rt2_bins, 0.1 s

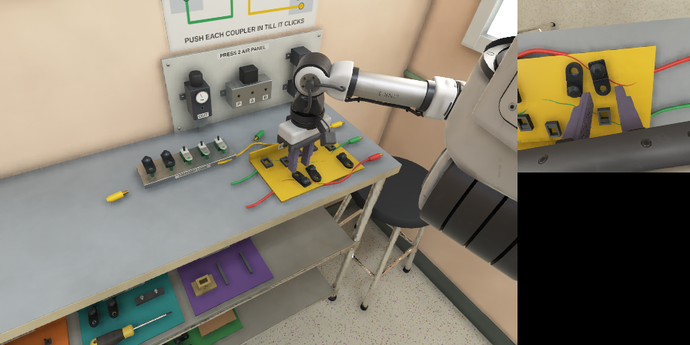R 634 -21 51, -1 0 -100, -32 95 0, 30. Base. Camera 134 255 561, 68 -24 -69, -30 -95 3

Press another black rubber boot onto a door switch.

0 128 128 128 128 128 128 186 128 128 128
